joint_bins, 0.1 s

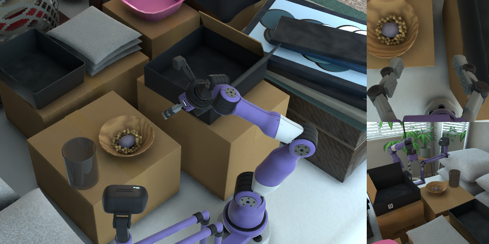R joints -35 -31 103 56 66 157, 240 32 344, 59 1 -80, 0 -100 -2, 69. Camera -522 766 1383, 49 -49 -72, -69 -73 3

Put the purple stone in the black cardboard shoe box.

129 134 133 112 116 132 190
